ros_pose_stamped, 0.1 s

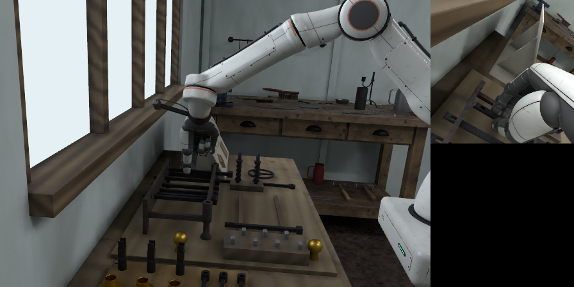R 726 -210 101, 8 1 -100, 10 -99 0, 4, tips 21 53 177, 34 79 178, 9 79 178, -14 60 80, -31 60 73. Base. Camera 476 891 481, 15 -96 -26, -98 -16 5
pose: {position: {x: 0.7255, y: -0.2097, z: 0.1011}, orientation: {x: -0.998, y: -0.052, z: -0.041, w: 0.004}}
gripper: {position: 0.0045}
thumb: {thumb_x: 0.0211, thumb_y: 0.0529, thumb_z: 0.1768}
index: {index_x: 0.0343, index_y: 0.0786, index_z: 0.1783}
middle: {middle_x: 0.0092, middle_y: 0.0788, middle_z: 0.1779}
ring: {ring_x: -0.0140, ring_y: 0.0596, ring_z: 0.0800}
little: {little_x: -0.0311, little_y: 0.0597, little_z: 0.0726}
base: {forward: 0.0000, left: 0.0000, turn_left: 0.000}

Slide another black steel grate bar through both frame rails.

pose: {position: {x: 0.7262, y: -0.2097, z: 0.1012}, orientation: {x: -0.998, y: -0.052, z: -0.037, w: 0.004}}
gripper: {position: 0.0000}
thumb: {thumb_x: 0.0240, thumb_y: 0.0743, thumb_z: 0.1692}
index: {index_x: 0.0319, index_y: 0.0680, index_z: 0.1745}
middle: {middle_x: 0.0080, middle_y: 0.0703, middle_z: 0.1740}
ring: {ring_x: -0.0150, ring_y: 0.0616, ring_z: 0.0790}
little: {little_x: -0.0306, little_y: 0.0598, little_z: 0.0724}
base: {forward: -0.0001, left: 0.0000, turn_left: 0.000}
